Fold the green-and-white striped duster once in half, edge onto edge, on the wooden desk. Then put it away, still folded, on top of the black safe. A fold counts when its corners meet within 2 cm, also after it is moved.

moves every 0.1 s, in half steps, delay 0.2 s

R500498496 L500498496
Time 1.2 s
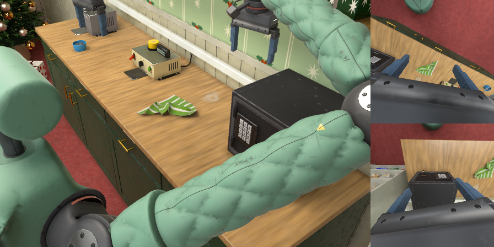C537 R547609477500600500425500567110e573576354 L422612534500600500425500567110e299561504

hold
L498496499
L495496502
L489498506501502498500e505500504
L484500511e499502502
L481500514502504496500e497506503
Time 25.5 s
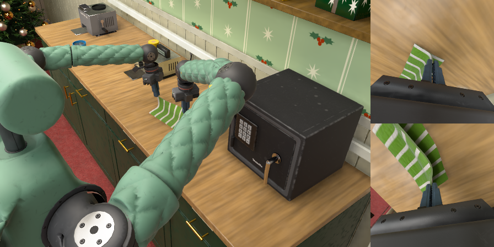C537 R500725574498600505593500536003e533620457 L465727612512599493548500588004e344653561

hold
hold
R499498497
hold
hold
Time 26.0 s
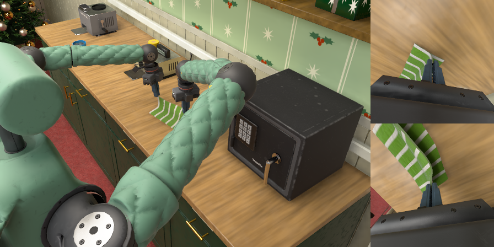C537 R500726574498600505593500536003e534621457 L465727612512599493548500588004e345653561

R499496497
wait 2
R502498496500502500500 L501498498
R508506497497506501500 L507506499499496502500e533504505
R514516497495512502500e482542523 L514514502498490504500
R523530497492518503500 L524524506499484508500
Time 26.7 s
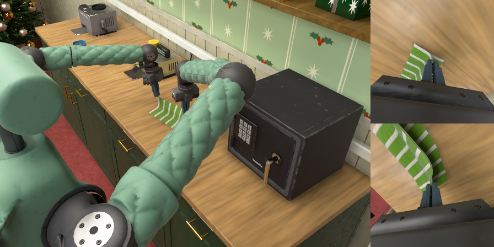C537 R500726574498600505593500536003e533621457 L465727612512599493548500588004e345653561

R529534497490522502500 L529532508498480510500
R532546496489526504500 L533542505495478511500
R531540498489526504500 L531538509495478511500
R525532498491522505500 L525530507498482510500
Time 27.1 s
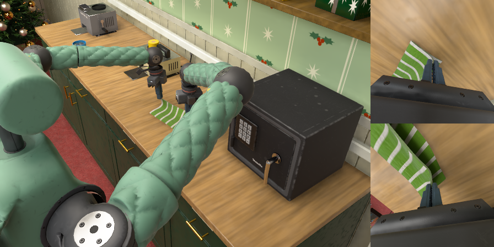C537 R504732574496600500597504525003e533626459 L469733614508599493539503592004e353653562

R517520496494514504500 L518520503499488506500
R509508495497508501500 L509506499
R502500496498504499500
hold
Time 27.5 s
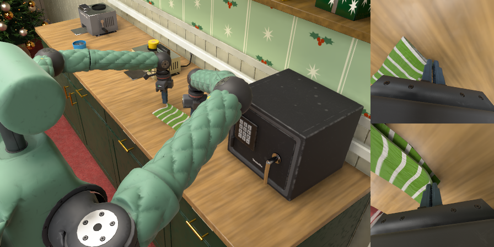C537 R509739575492600494599509510003e532634460 L475740616502600491527508596005e362656563

L499496497
hold
R502498496
hold
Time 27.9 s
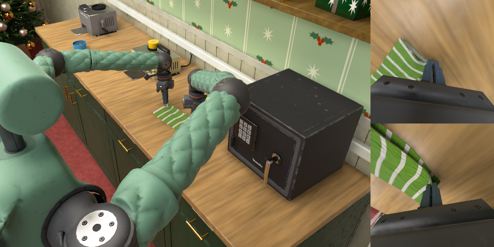C537 R509740574492599493599508508003e532635461 L475740616502600491526508596005e363656563

R502496494 L499496497
hold
hold
hold
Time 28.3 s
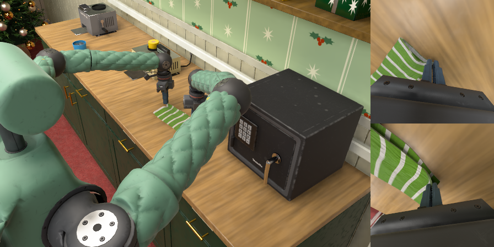C537 R510740574492599493599508508003e532635461 L475740616502600491526508596005e363656563

R503498499504500495500 L503496497
R506498501508500491500 L505496498
R507498503512500488500 L505496498
R506498502512500488540e490516509 L505496498500498500540
R504498500508500492540
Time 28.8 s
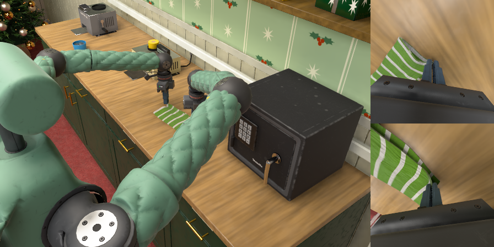C537 R510740575495600496600505508003e532633460 L476740616502600491526508596005e364656563

R505498498504500495540 L502496501
R506498496501500498536 L501496503
R505496498 L501496503
R508496497 L501496503
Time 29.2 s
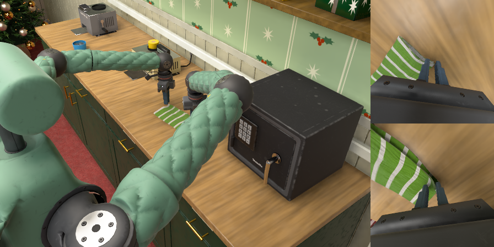C537 R511740575501600502600499509030e533631459 L476740616502600491525508596025e365656563

R506494496500500500505 L500494504500500500505
R504486495 L500486500
R502476496500500500512 L499476497502502501512
R498466495500502500500 L497464497500502500500
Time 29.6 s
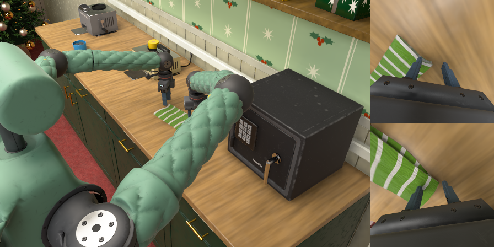C537 R513740575501600501600499509050e533631459 L477740618502600491525509596050e365657563

R496460494502506501500 L495458496499502497500
R494464493501516503500 L490462498499506493500
R491478492500524504500 L483472499497510488505
R488490488502530505500 L477484503496512485500
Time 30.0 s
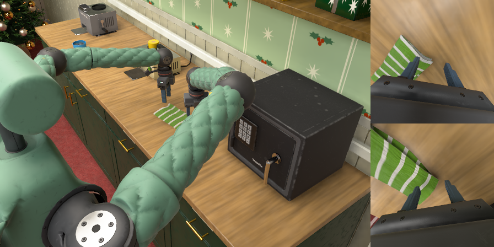C537 R512735575501600502600499507062e534627458 L476735618503599490526509596062e364655563

R488496488502534505500 L475490502495514482500
R488498486502536505500 L473492502495516482500
R486500487502536505500 L473490502495516482505
R488498488502536505500 L475490502495514482500e485516496
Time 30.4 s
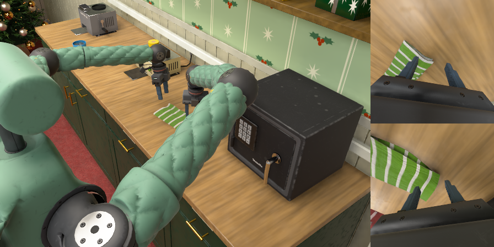C537 R511732574498600503599502487062e535625457 L472731618512598487535508593067e356656562

R488500486501536507500 L476490500495514482500e486518496
R488498486503536508500 L473490502495514482500e488518497
R488500486502536505500 L473492502495516482505
R490496489502536505500 L474488504493516480500
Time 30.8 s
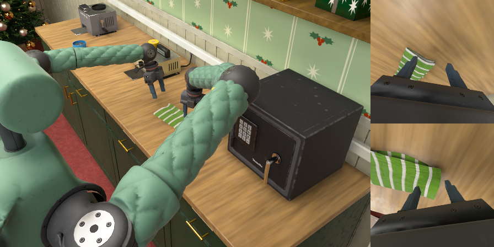C537 R508732572495600505592507461062e536622455 L467730620523596481546506589072e348657561

R488500488502536505500 L473490502495514481500
R488500488502534505500 L474490500495514482500
R488498488502532505500 L477490499496514485503
R493498491502524505500 L483492499497510488500
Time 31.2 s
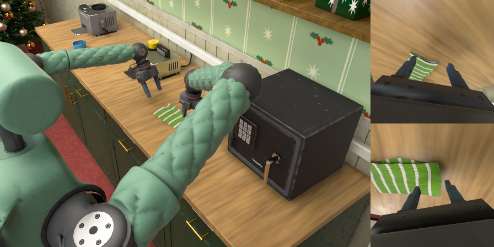C537 R505733570492599508579511439062e537619454 L461729621533591475556503583077e340660560

R497498492501516503500 L487494499497506492500
R498496495501508503500
hold
R501496498500500500500 L501494498
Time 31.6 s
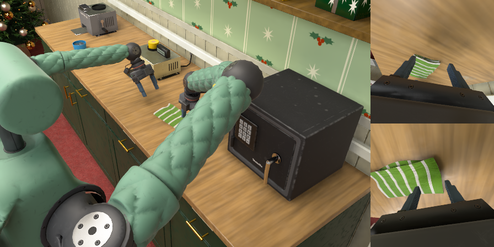C537 R504734568491599510566514426062e537617453 L457728621539587469562500578080e337662559

hold
R499496497
L499496497
hold
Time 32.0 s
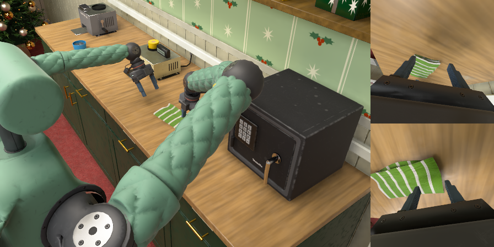C537 R503734568490599511565514425062e537617453 L457728621539587469563500578080e337662559

hold
R499494497
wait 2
R500496496
hold
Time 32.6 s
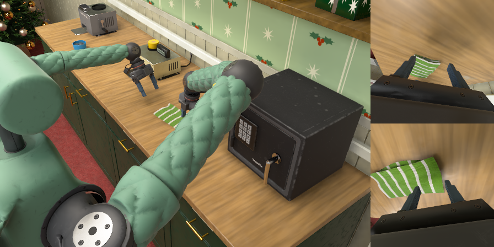C537 R503733568491599511565514425062e537617453 L457728621539587469563500578080e337662559

R503504497
R508518497
R512532498
R515540500e503570512
R512538498e506574511
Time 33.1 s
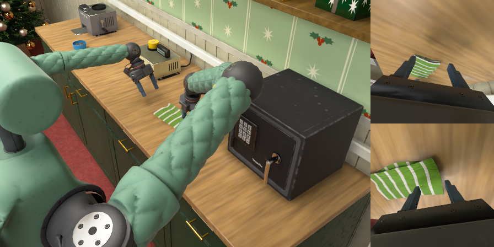C537 R504736568491599510565514425062e538618453 L457728621539587469563500578080e337662559

R506528496e502562512
R499514497502500501489
R495502502506500502500
R491498507507500505477
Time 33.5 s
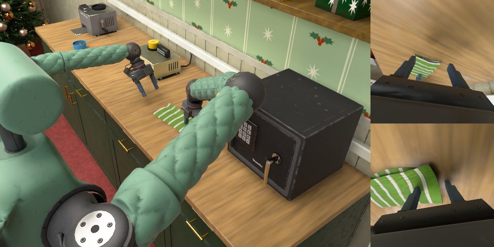C537 R506744569490599510565514425062e540626454 L457728621539587469563500578080e337662559

R490498509508500506500
R492498509509500508490
R492498508512500512490
R492496508513500510490
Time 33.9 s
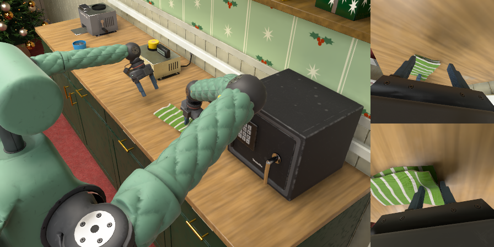C537 R504744571487598515565520426032e541628453 L457728621539587469562500578080e337662559

R490496509510500507490
R488494508505500504490 L499496497
R488494508501500503490
R491494505500500500490
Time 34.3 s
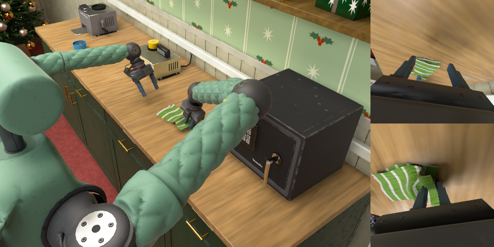C537 R503743573481596522563529428023e544631451 L457728621539587469563500578080e337662559

R495494502500500500490
R498494499500500500490
hold
hold
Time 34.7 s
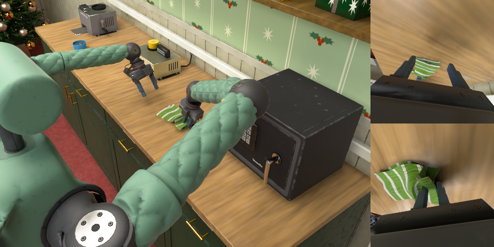C537 R501743574481596522563529428023e543631452 L457728621539587469563500578080e337662559

hold
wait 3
L497494497
hold
hold
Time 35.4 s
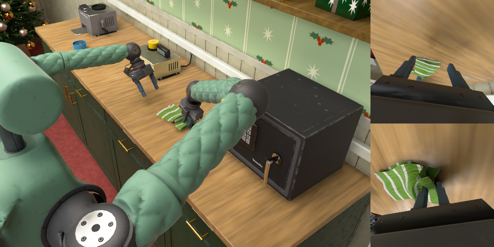C537 R501743574481596521563529428023e543631452 L457728621539587469563500578080e337662559

L502496496
hold
R502498496500500496500
R503498493496502489500
R504498486494502484500
R507496479495502482500
